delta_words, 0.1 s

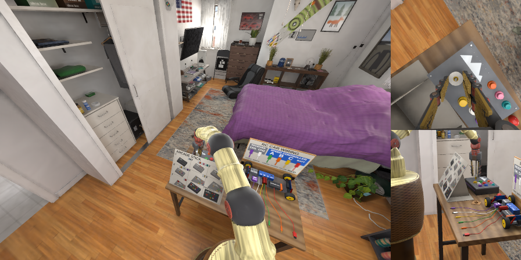R 19 919 728, -5 100 7, 81 0 59, 38. Base. Camera 1021, 0 66 75, 100 0 0

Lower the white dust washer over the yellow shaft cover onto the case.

R left 1 down 1 away 1 tipnear 4 tipright 3 close 6 B500500500
